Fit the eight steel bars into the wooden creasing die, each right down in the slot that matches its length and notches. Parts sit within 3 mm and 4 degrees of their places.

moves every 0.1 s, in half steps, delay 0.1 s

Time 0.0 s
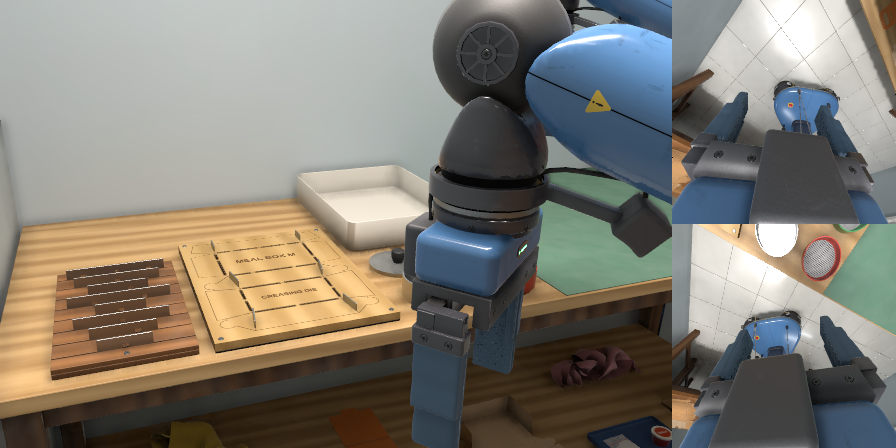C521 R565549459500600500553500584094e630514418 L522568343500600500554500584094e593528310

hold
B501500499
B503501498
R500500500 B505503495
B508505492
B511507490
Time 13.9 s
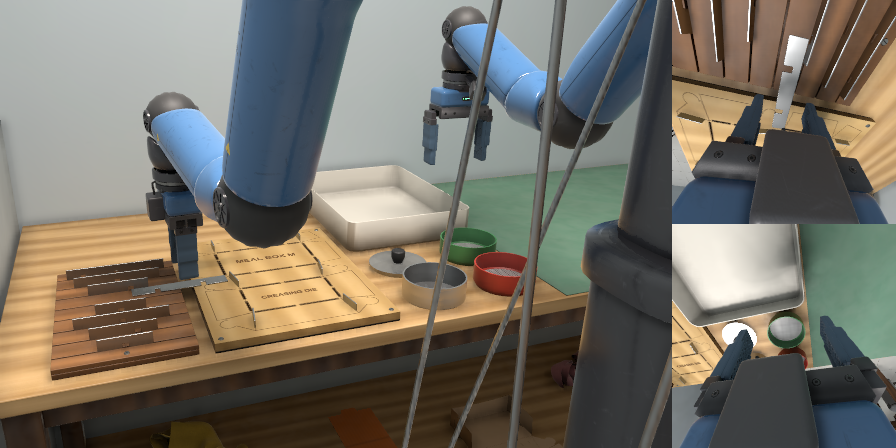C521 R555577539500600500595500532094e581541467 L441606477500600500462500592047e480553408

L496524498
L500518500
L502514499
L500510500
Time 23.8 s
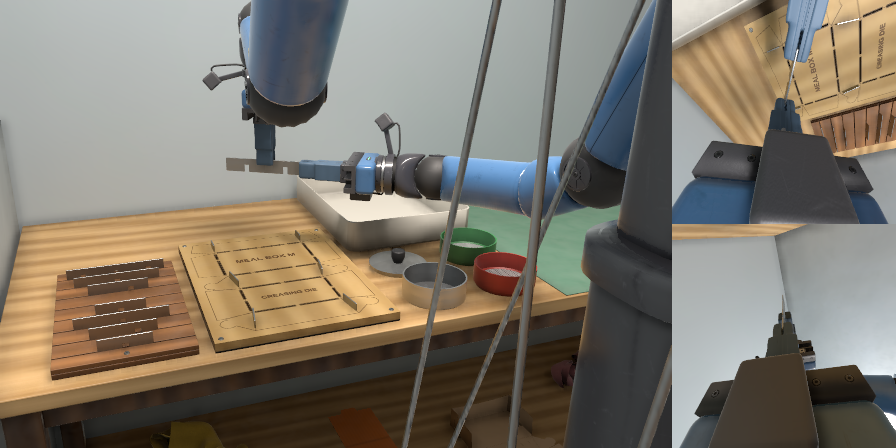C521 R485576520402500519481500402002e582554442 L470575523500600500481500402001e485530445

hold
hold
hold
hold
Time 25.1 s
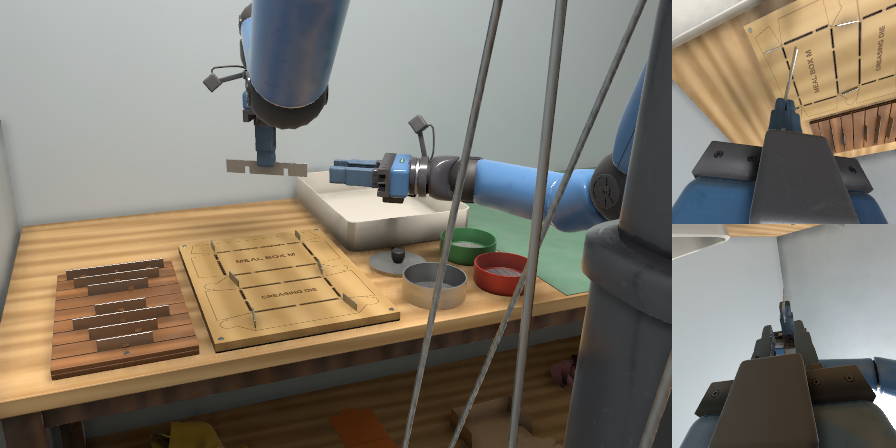C521 R499576517402500519481511402029e590557435 L470576521500600500484500401001e485532444

R512500496573500485500 L505534459500478500500
R515500497586500483500 L508540453500474500500
R518498497592500481500 L508542450500474500500
R518498494594498480500 L510544449500474500500
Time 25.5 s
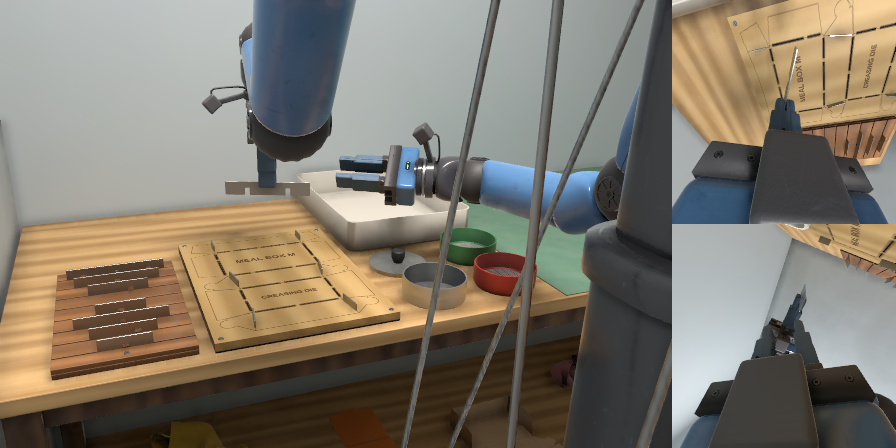C521 R502576516402500520484560422029e591557433 L472584513500600500499500400001e486538437

R518500494592498481500 L510542449500474500500
R518500497586500483500 L508542450500474500500
R515500497577500484500 L507544451500474500500
R510498497558500488500 L506540454500474500500
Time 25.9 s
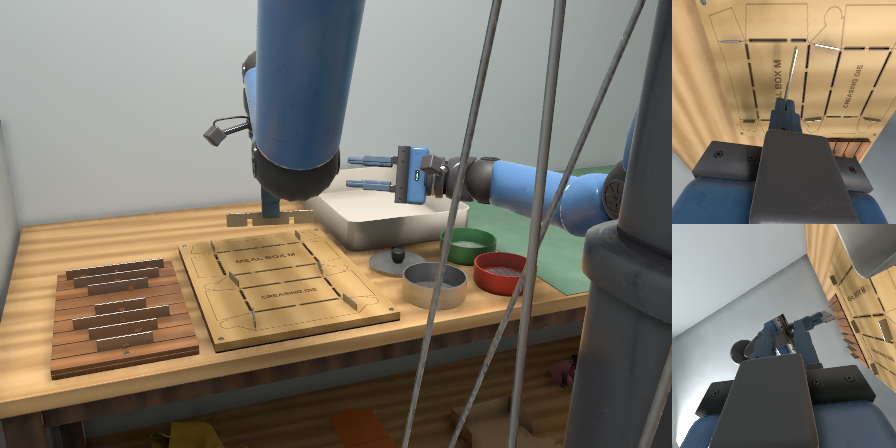C521 R506576515402500519497599483029e593558431 L474595500500600501522501402001e489548422

R507498500536500492540 L507534458500478500500
R515496507518496484540 L505524469500484500500
R526494513508490470540 L503518480497490500500
R545492525503486449540 L501514492
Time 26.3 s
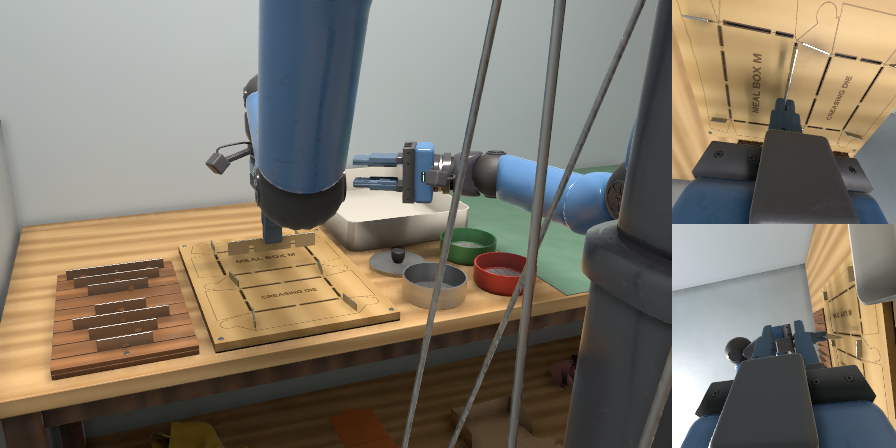C521 R510575516402511516511599502029e593558432 L475601493500600500534500406001e490552416

R564494535503482432540 L500516497
R582498542505480418540 L500516500500500500500
R595500548505478408537 L500512500
R605502551505476403500 L500506500
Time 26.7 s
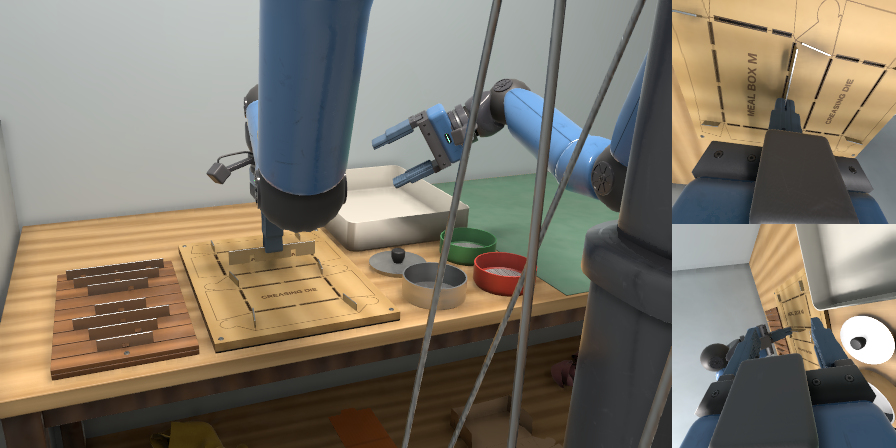C521 R527575525423563505563577511086e591554446 L475604493500600500535500406001e490552415

R609506553505476400500
R602508547504476406500 L500500500
R593508544504478416500
R570506533504482436500
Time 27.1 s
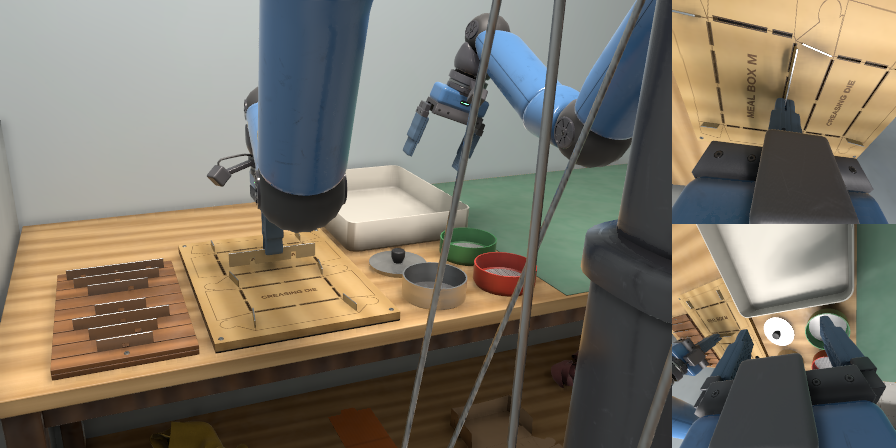C521 R547576535473596500593526525094e586546461 L475604493500600500535500406001e490552415

R546504519501488457500
R523502508501494477500
hold
hold
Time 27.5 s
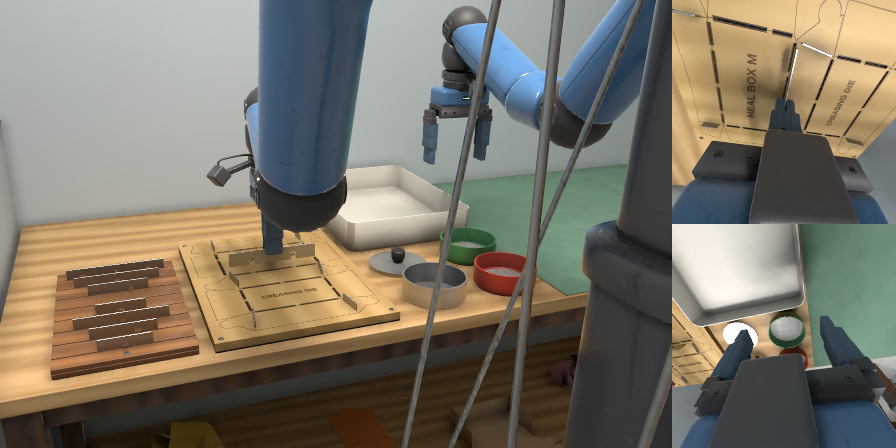C521 R555577539500600500595500532094e581541467 L475604493500600500535500406001e490552415

hold
R500500500
L500504500
L502512499
L502518499
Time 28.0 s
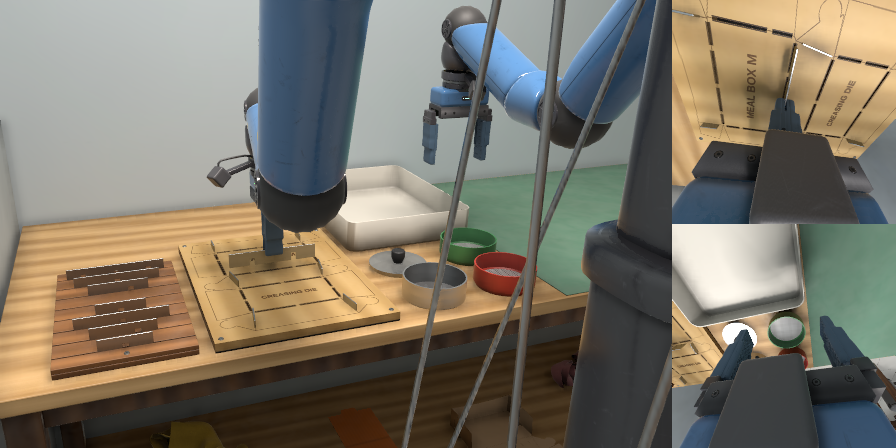C521 R555577539500600500595500532094e581541467 L475606493500600500535500406001e490552415

L502518499
L500514500
L500512500
L500512500
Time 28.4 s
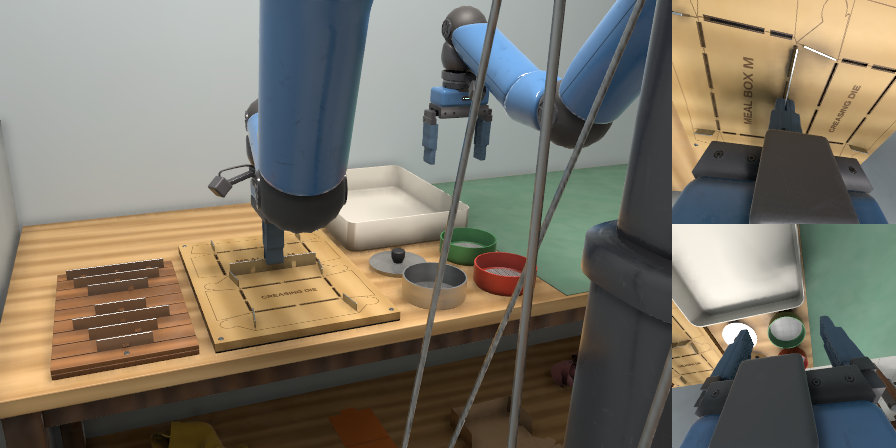C521 R555577539500600500595500532094e581541467 L475609493500600500535500406001e490552415

L502512499
L500510500
L500506500
hold
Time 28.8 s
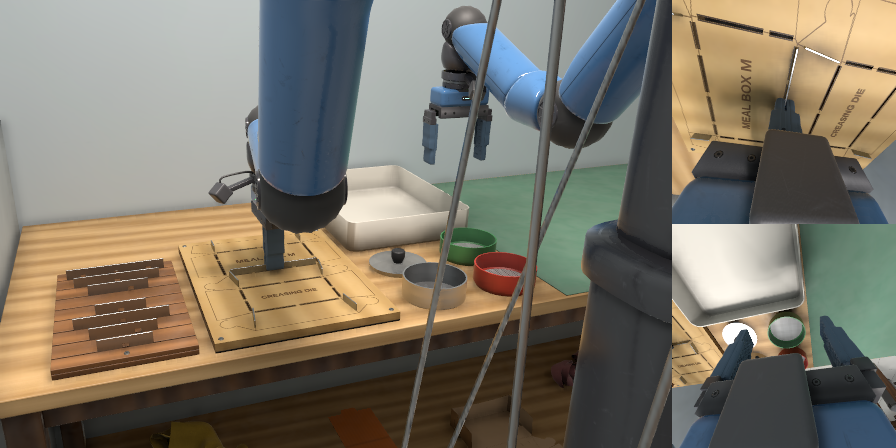C521 R555577539500600500595500532094e581541467 L475611493500600500535500406001e490552415

hold
L499502498500500500517
hold
hold
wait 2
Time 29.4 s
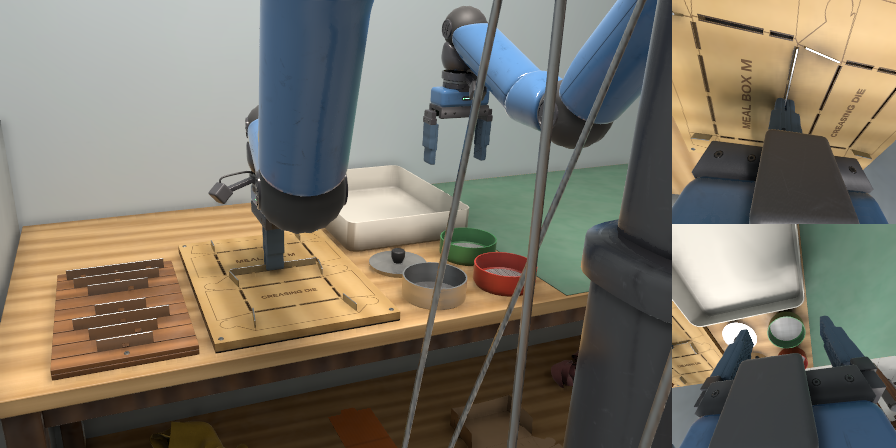C521 R555577539500600500595500532094e581541467 L475611493500600500535500406013e490552415

hold
hold
L502488499
L500472500
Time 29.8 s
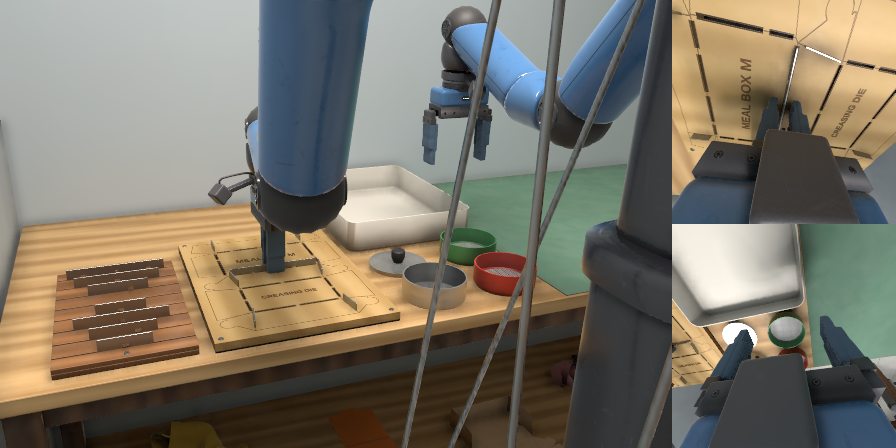C521 R555577539500600500595500532094e581541467 L475611493500600500535500406018e490552415

L487466499
L472470498
L445482495
L419494494
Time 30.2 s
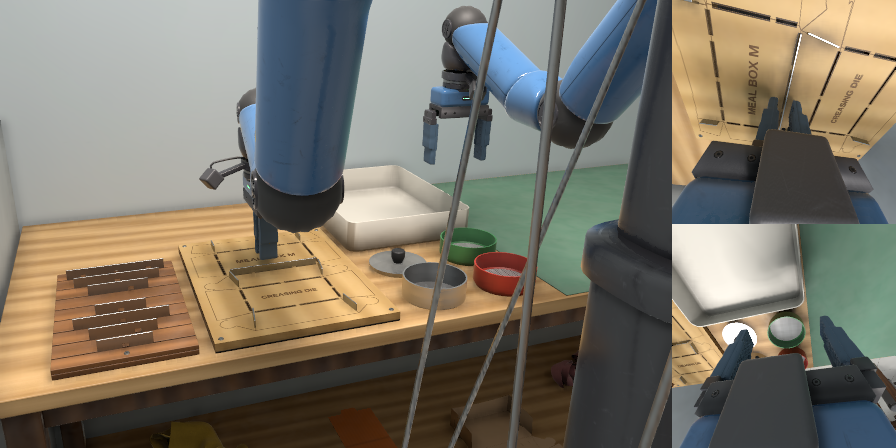C521 R555577539500600500595500532094e581541467 L469605493500600500535500406018e488552415

L401500492
L394498492
L393500491
L391500492
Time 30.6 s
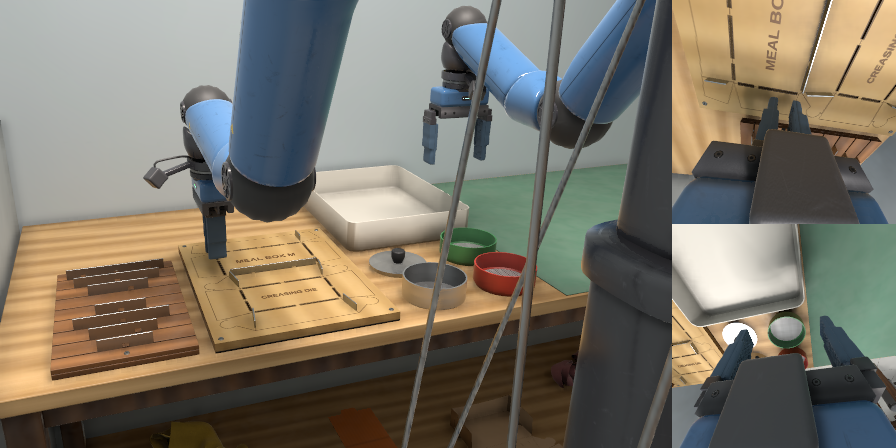C521 R555577539500600500595500532094e581541467 L446605491501600500535500406018e479549418

L391498492
L393498491
L398498492
L408498492
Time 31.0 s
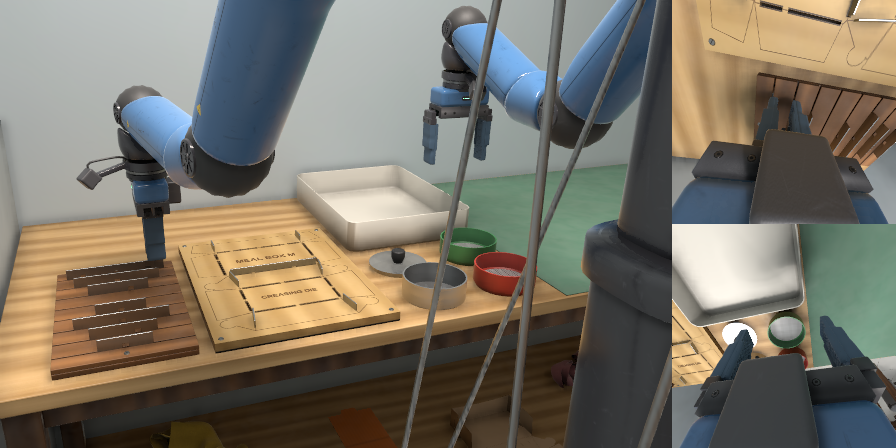C521 R555577539500600500595500532094e581541467 L422605489501600500535499406018e467543423

L432500494
L458502496
L479504498
L494504499
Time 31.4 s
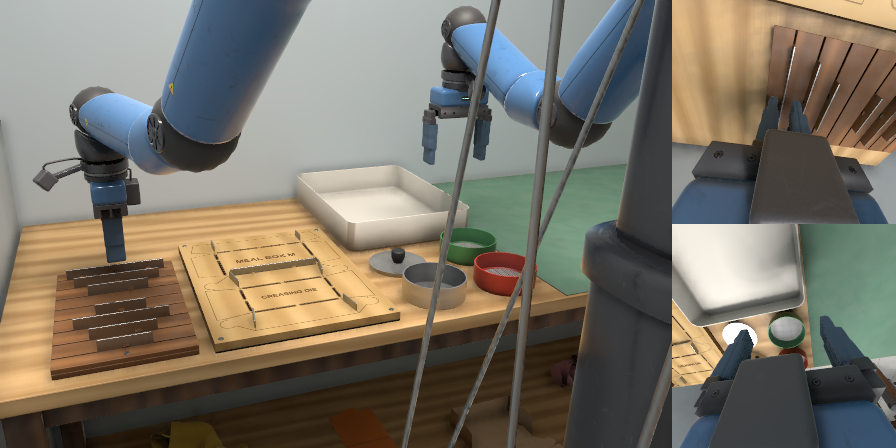C521 R555577539500600500595500532094e581541467 L412605488500600500534500406018e461538425

L500504500
hold
hold
L500498500
hold
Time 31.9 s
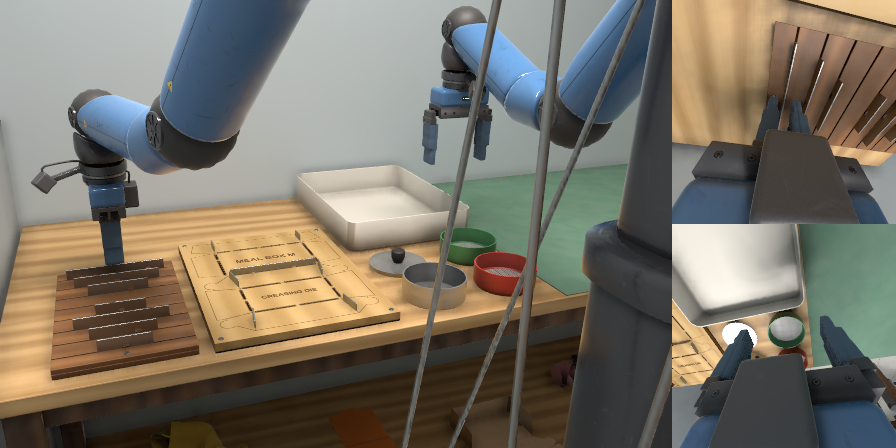C521 R555577539500600500595500532094e581541467 L412606488500600500535500406018e461538426

L500506500
L503518500
L503520500
L500514500500500500482
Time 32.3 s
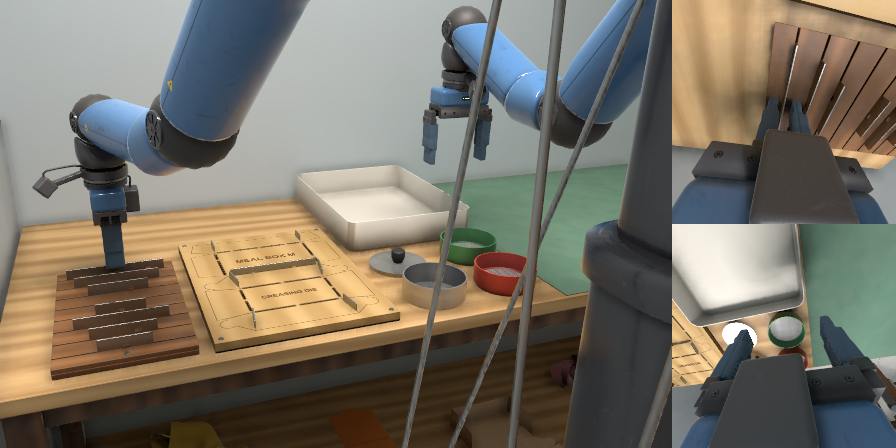C521 R555577539500600500595500532094e581541467 L412609488500600500535500406018e460538426

L500508500
hold
hold
hold
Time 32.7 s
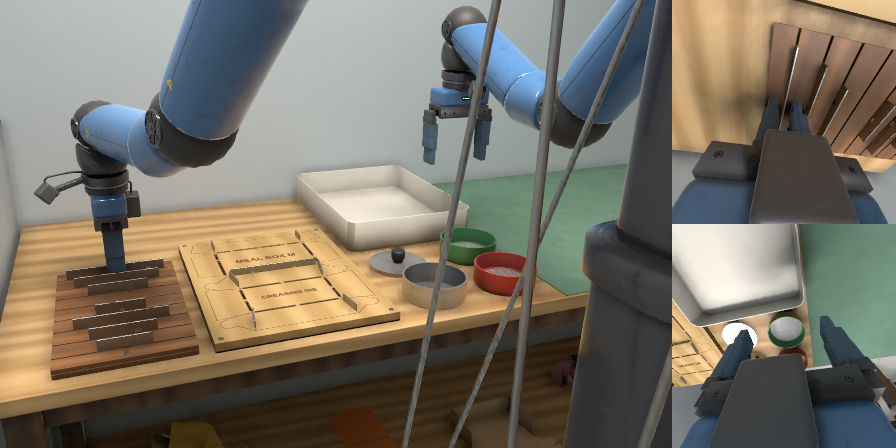C521 R555577539500600500595500532094e581541467 L412610488500600500535500406014e460537426

hold
L500498500
L500490500
L500480500
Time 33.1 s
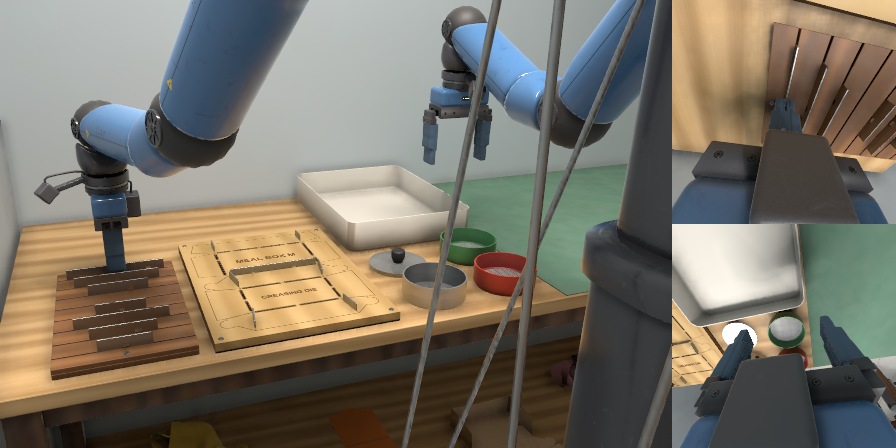C521 R555577539500600500595500532094e581541467 L412609488500600500535500406001e460537426

L500470500
L500466500
L513470505
L532480514
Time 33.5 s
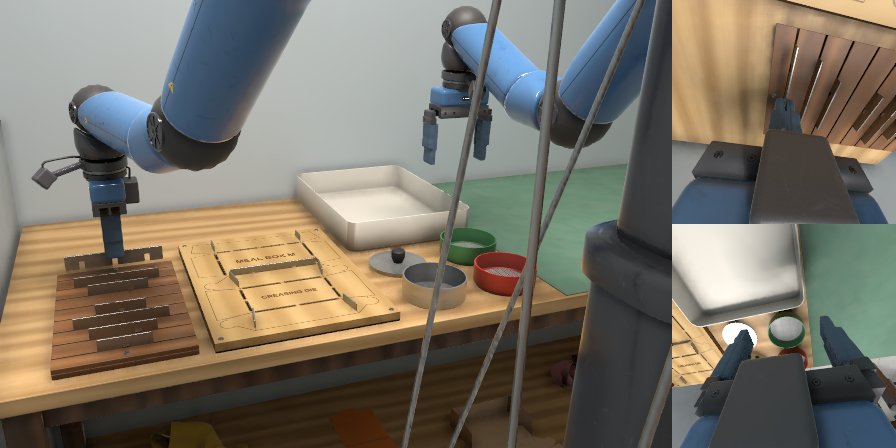C521 R555577539500600500595500532094e581541467 L413603489500600500535500406001e461538425

L561492530
L587498546
L604498556
L612498558
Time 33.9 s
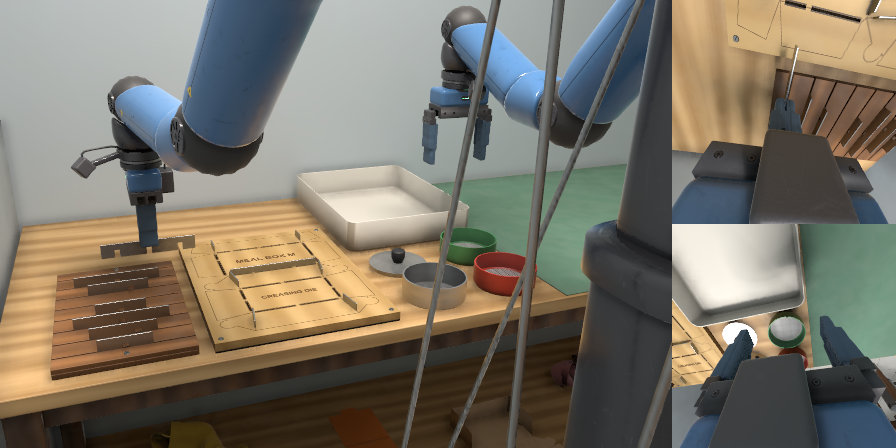C521 R555577539500600500595500532094e581541467 L427602496500600500535500406001e467540427

L615500558
L615500558
L608498555
L599498552
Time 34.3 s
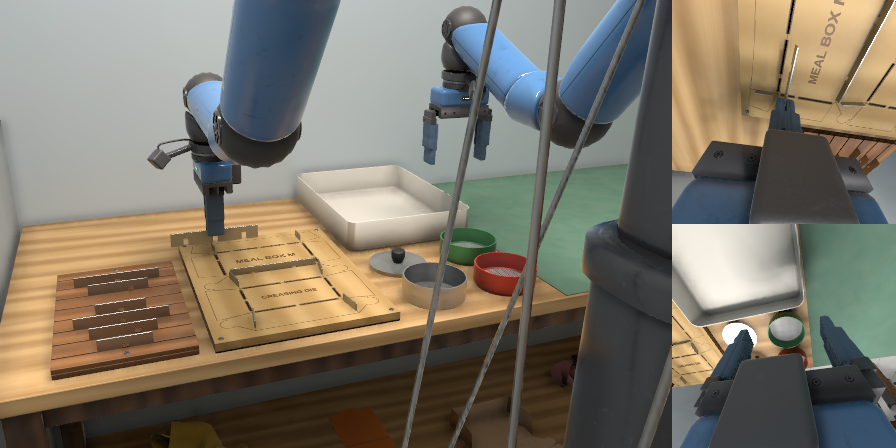C521 R555577539500600500595500532094e581541467 L455602511500600499535500406001e479538435

L574504538
L546510524
L523514511
L507510503
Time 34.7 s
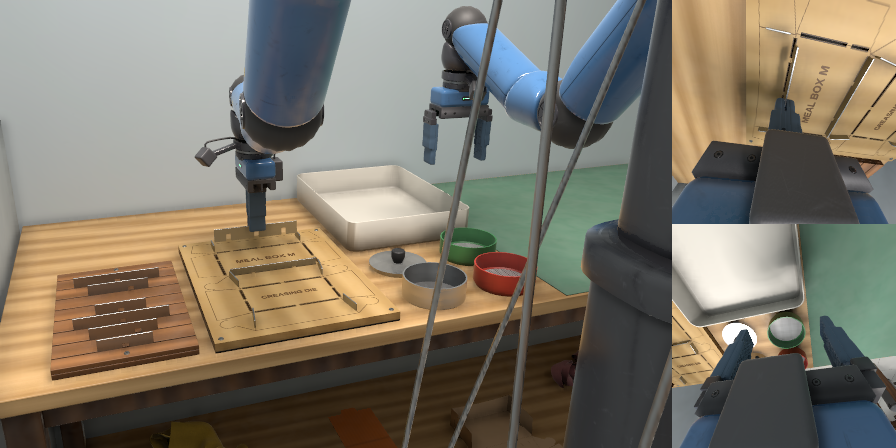C521 R555577539500600500595500532094e581541467 L467604517500600499535499406001e484535440

L500504500
hold
hold
L499508498
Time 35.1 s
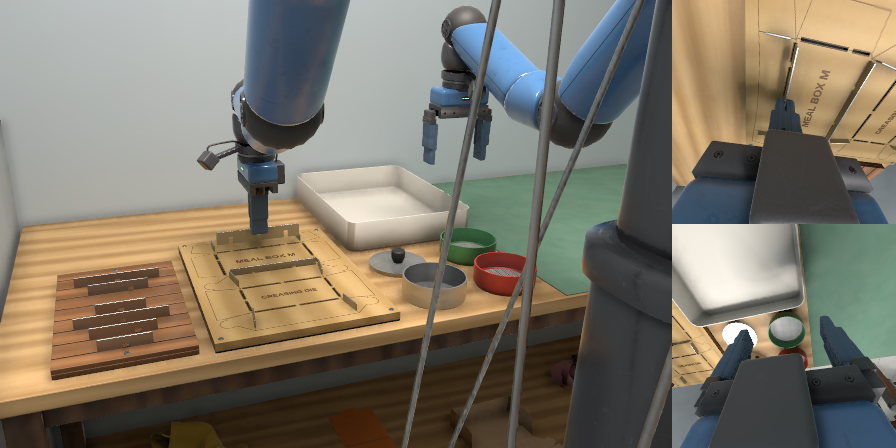C521 R555577539500600500595500532094e581541467 L467605517500600500535500406001e484535440

L500516497
L500516500
L500512500
L500512500
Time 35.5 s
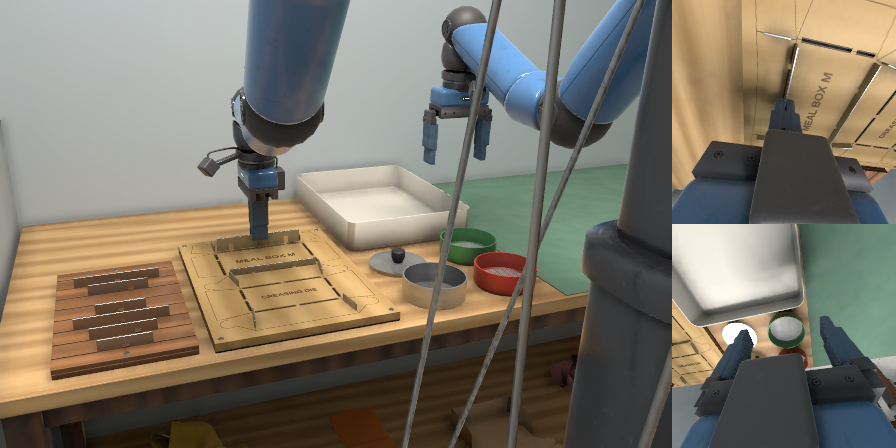C521 R555577539500600500595500532094e581541467 L467608517500600500535500406001e484535440

L502514499
L500512500
L500512500
hold
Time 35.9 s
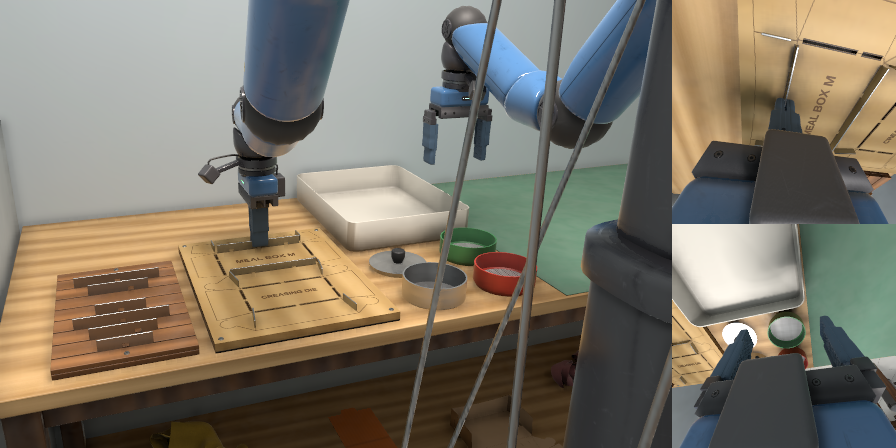C521 R555577539500600500595500532094e581541467 L467611517500600500535500406001e484534441

hold
L500500500500500500517
hold
hold
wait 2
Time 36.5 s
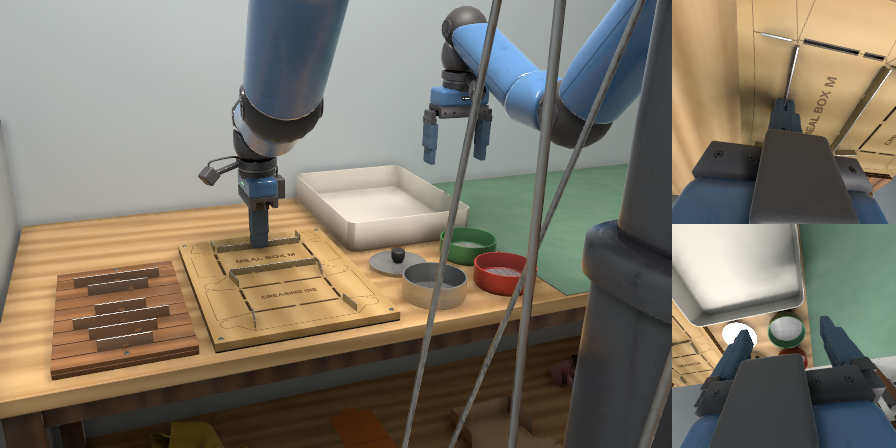C521 R555577539500600500595500532094e581541467 L467612517500600500535500406015e483534441

hold
L499496498
L499484498
L499472498
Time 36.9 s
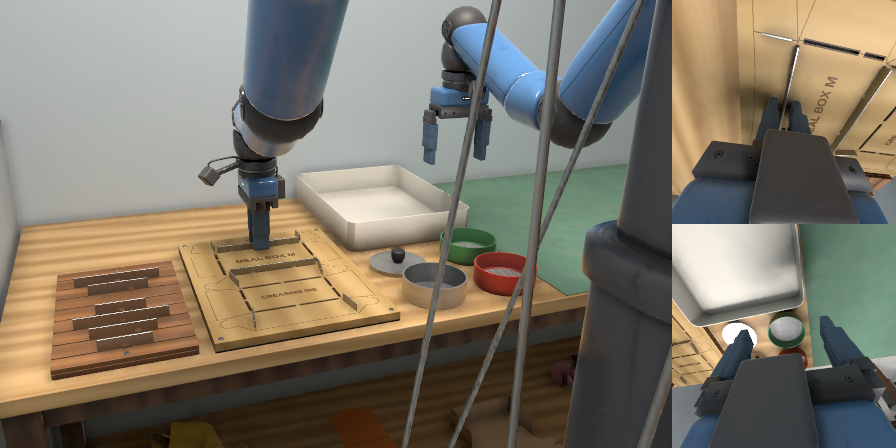C521 R555577539500600500595500532094e581541467 L466611517500600500535500406018e484534441

L489468491
L472472478
L449484463
L431496451
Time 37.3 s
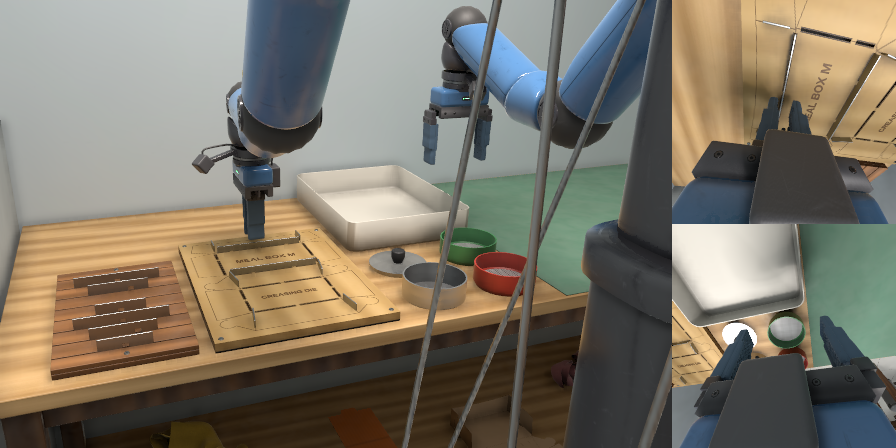C521 R555577539500600500595500532094e581541467 L464605515500600500535500406018e483537438

L418500443
L413500439
L412500435
L411500438
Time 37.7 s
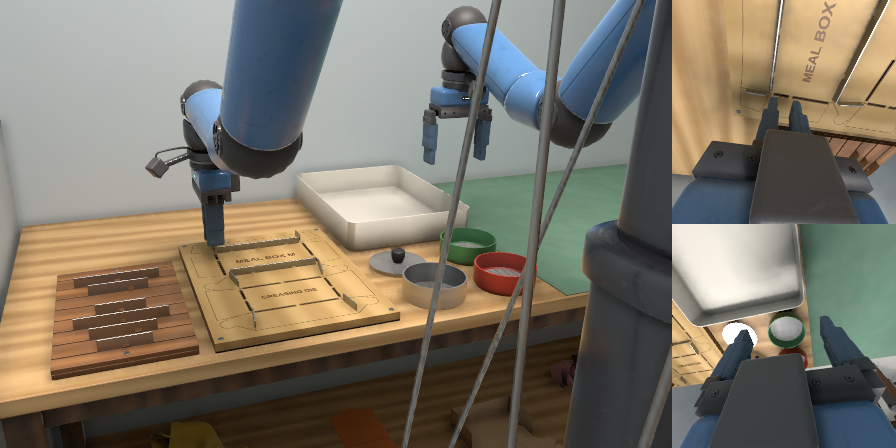C521 R555577539500600500595500532094e581541467 L444605501500600500535500406018e475543427

L411500438
L411500438
L418500440
L427498449
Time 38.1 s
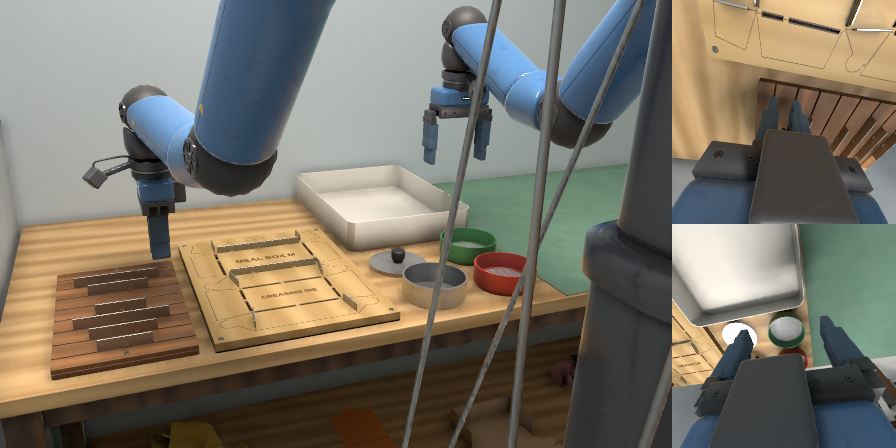C521 R555577539500600500595500532094e581541467 L427605489500600500535500406018e470544422

L447500464
L468502479
L486504490
L496506498
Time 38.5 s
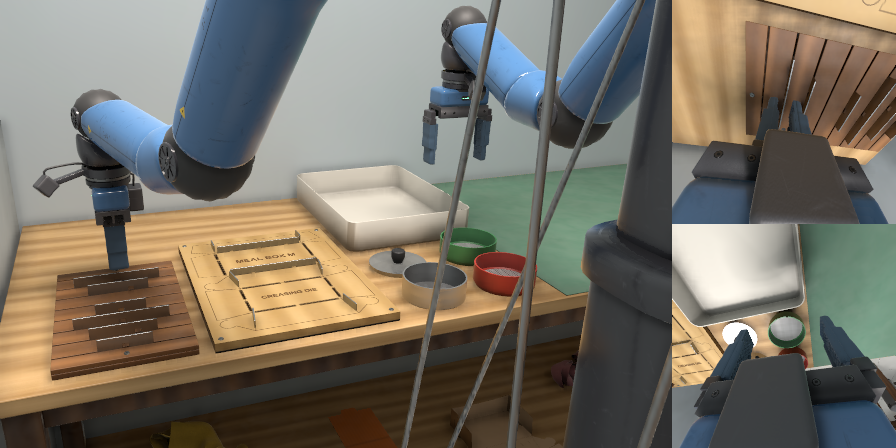C521 R555577539500600500595500532094e581541467 L415605480500600500535500406018e465544418

hold
L502500499
hold
hold
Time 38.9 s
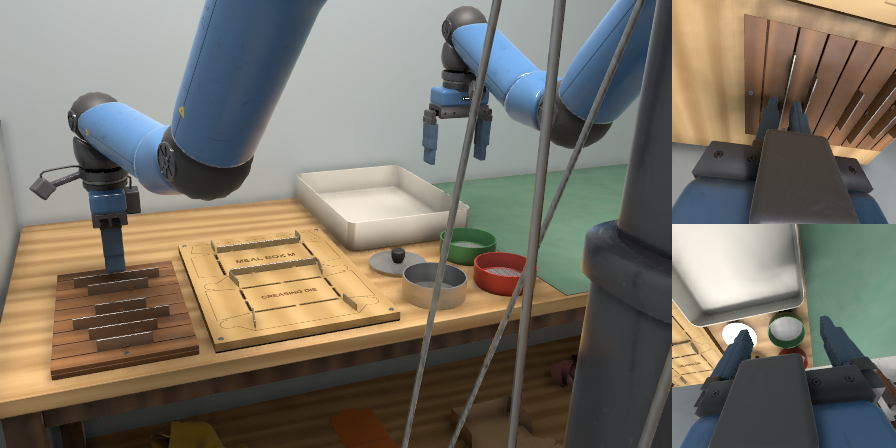C521 R555577539500600500595500532094e581541467 L415606480500600500535500406018e465544418

hold
L500510500
L501520502
L503520500
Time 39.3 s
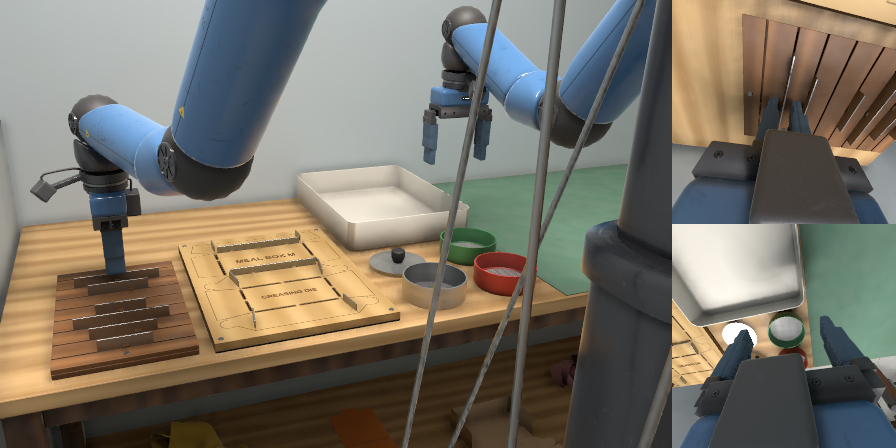C521 R555577539500600500595500532094e581541467 L415608480500600499535499406018e465544418

L500514500
hold
L500500500
L502500499501500502482
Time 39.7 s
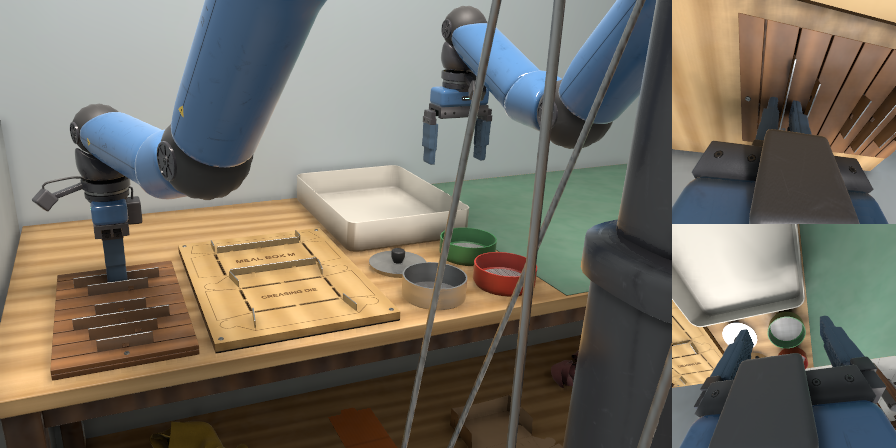C521 R555577539500600500595500532094e581541467 L415610480500600500535500406018e465544419

hold
L500498500
hold
hold
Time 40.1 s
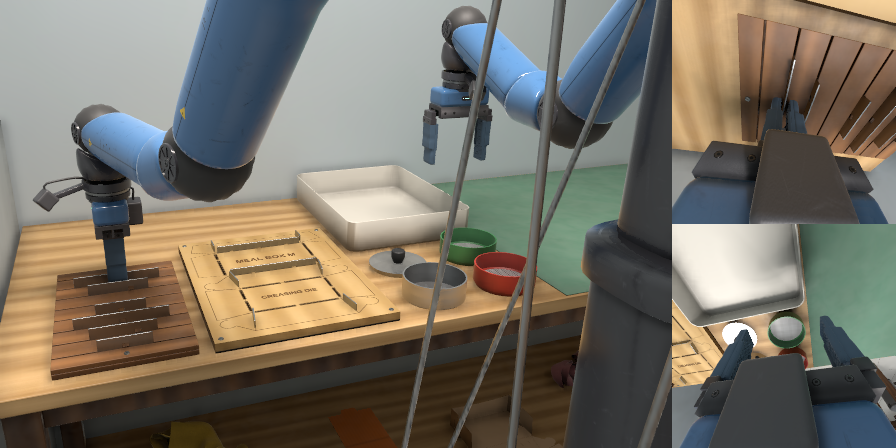C521 R555577539500600500595500532094e581541467 L415610480499600500535500406001e465545418

hold
L500498500
L500488500
L500478500
L500470500
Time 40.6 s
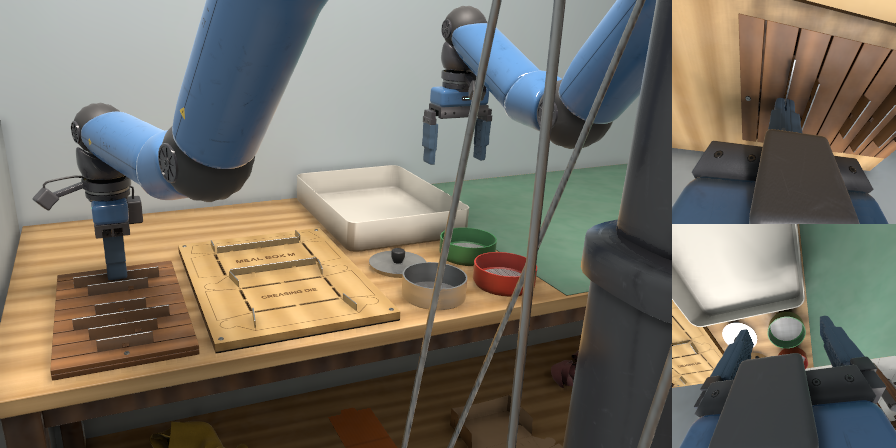C521 R555577539500600500595500532094e581541467 L415608480499600500535500406001e465545418

L503466500
L516472498
L536484499
L563494499
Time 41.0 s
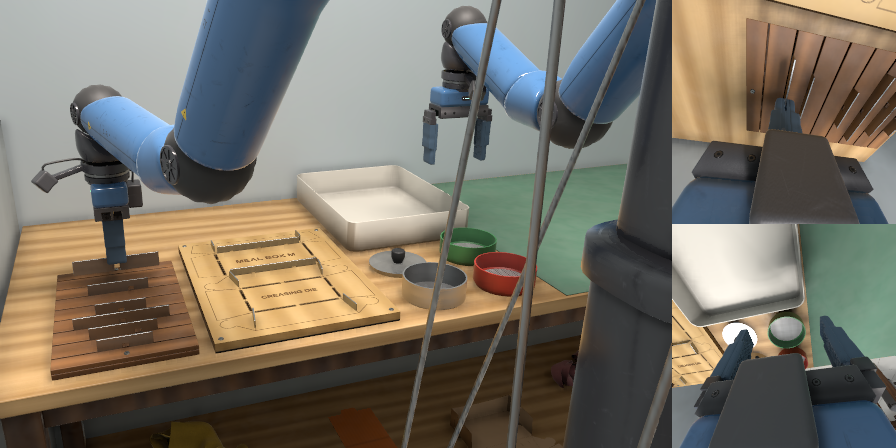C521 R555577539500600500595500532094e581541467 L417602480499600500535500406001e468546417

L586498500
L602498501
L609498501
L612500502
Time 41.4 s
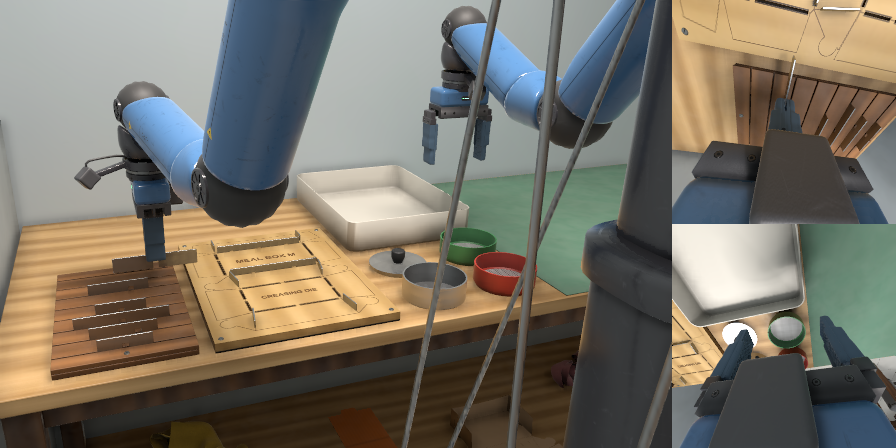C521 R555577539500600500595500532094e581541467 L437602480499600500535500406001e479552411

L612500502
L610500500
L609500501500500497500
L602500501
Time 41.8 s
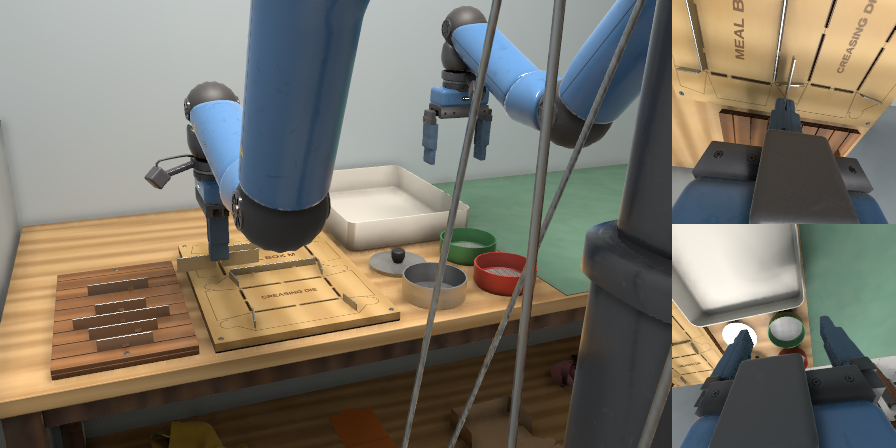C521 R555577539500600500595500532094e581541467 L458602481499600500535500406001e487555407

L592502501
L567506501
L539512499
L517512500
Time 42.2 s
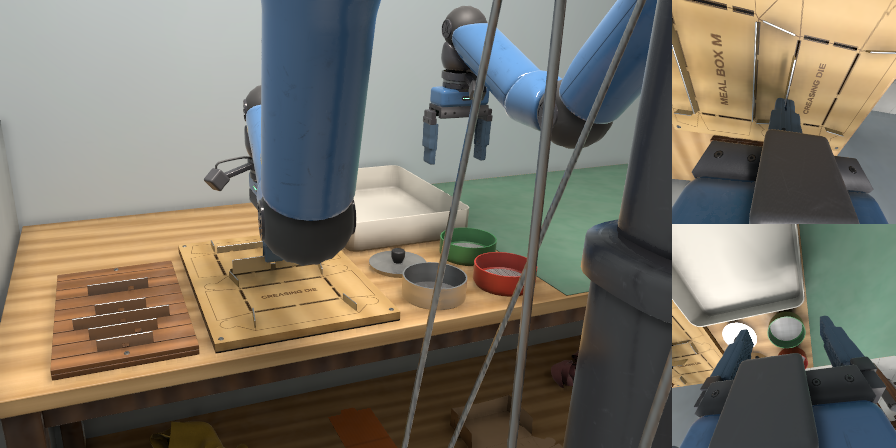C521 R555577539500600500595500532094e581541467 L478603481500600500535500406001e493557403

L506510501
L500506500
hold
hold
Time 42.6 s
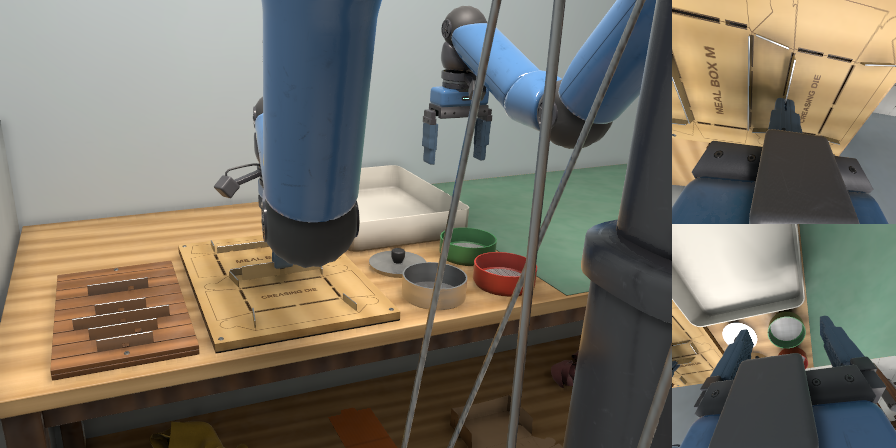C521 R555577539500600500595500532094e581541467 L480605481500600500535500406001e493557403

hold
L500508500
L502516499
L502516499
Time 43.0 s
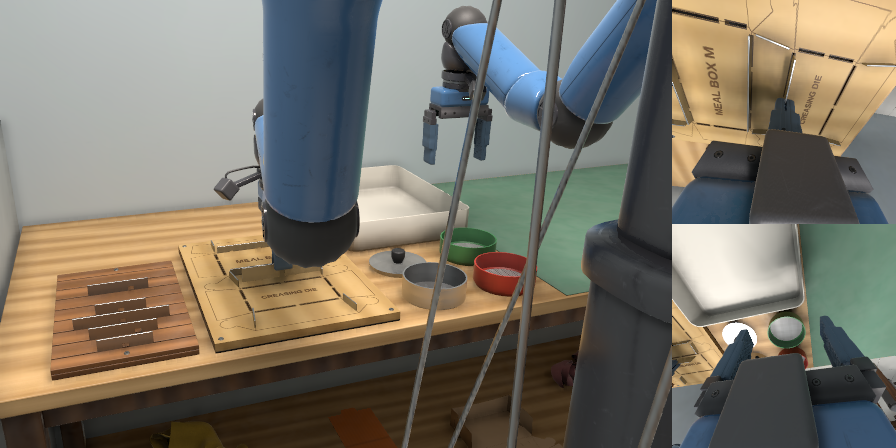C521 R555577539500600500595500532094e581541467 L480607481500600500535500406001e493557403

L500512500
L500512500
L500512500
L500514500
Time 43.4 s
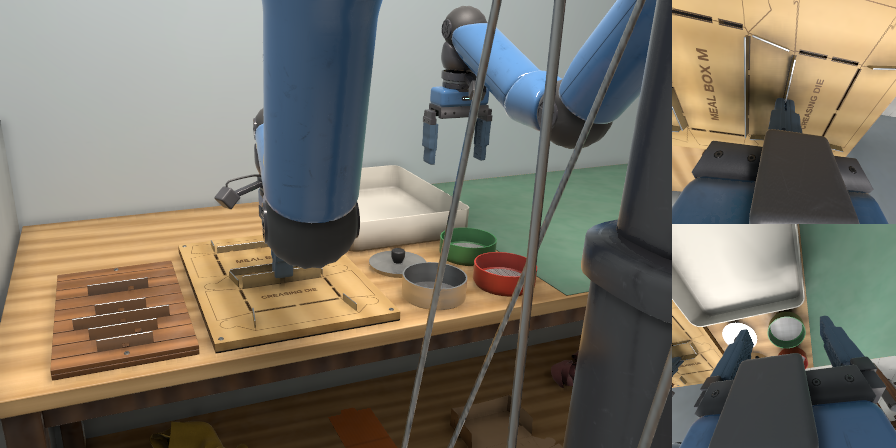C521 R555577539500600500595500532094e581541467 L480609481500600500535500406001e493557403

L499514498
hold
hold
L502502499500500500517
hold
